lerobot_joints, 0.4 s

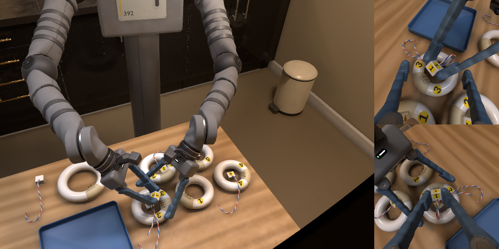R joints 65 20 -62 53 -109 75 -74, 726 -68 75, 20 61 -77, 95 -31 -1, 22. L joints 55 7 -50 56 -132 65 -53, 720 -60 42, 32 -62 -71, -89 -46 0, 124. Camera 1220 -113 835, -69 19 -70, 23 97 4
{"right_j1.pos": 65.2, "right_j2.pos": 20.4, "right_j3.pos": -61.9, "right_j4.pos": 52.6, "right_j5.pos": -109.4, "right_j6.pos": 74.7, "right_j7.pos": -73.9, "right_grip.pos": 18, "left_j1.pos": 54.7, "left_j2.pos": 7.2, "left_j3.pos": -49.8, "left_j4.pos": 55.9, "left_j5.pos": -131.7, "left_j6.pos": 65.2, "left_j7.pos": -52.9, "left_grip.pos": 100}

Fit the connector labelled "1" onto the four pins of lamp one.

{"right_j1.pos": 70.1, "right_j2.pos": 21.9, "right_j3.pos": -66.9, "right_j4.pos": 65.0, "right_j5.pos": -122.5, "right_j6.pos": 76.7, "right_j7.pos": -39.7, "right_grip.pos": 0, "left_j1.pos": 57.4, "left_j2.pos": 11.1, "left_j3.pos": -49.9, "left_j4.pos": 59.3, "left_j5.pos": -127.2, "left_j6.pos": 70.9, "left_j7.pos": -57.9, "left_grip.pos": 100}
